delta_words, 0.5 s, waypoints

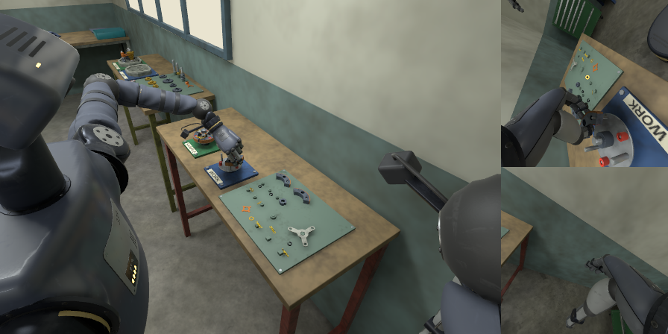R 240 316 142, 0 100 0, 95 0 30, 96, tips 15 -12 123, 21 106 124, 4 106 125, -13 107 122, -28 104 102. L -58 596 845, 37 90 21, -51 1 86, 16, tips 16 -30 124, 24 -62 125, 6 -61 124, -10 -43 56, -22 -42 51. Base. Camera 672, 0 60 80, 100 0 0

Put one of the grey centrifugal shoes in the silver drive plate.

R right 0 L down 8 tipaway 0 close 15t501480493i498510496m499509496r500500500l500500500 B500500500
